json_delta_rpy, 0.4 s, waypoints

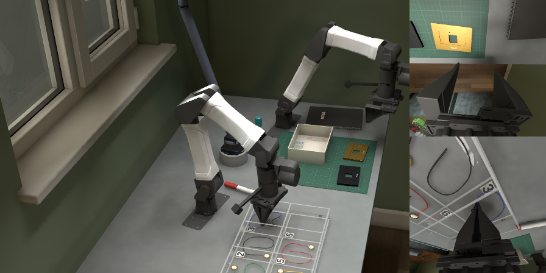R 264 -309 25, 1 12 -99, -98 17 1, 1. L 397 296 122, -2 2 -100, -3 100 2, 75. Camera 967 -1712 1253, -46 73 -50, 86 50 -6

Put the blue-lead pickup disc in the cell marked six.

{"right": {"position": {"x": -1.2, "y": 8.8, "z": 150.2}, "rotation": {"roll": -0.8, "pitch": -15.5, "yaw": -18.6}, "grip": 0.00}, "left": {"position": {"x": 0.0, "y": -0.1, "z": 0.0}}}
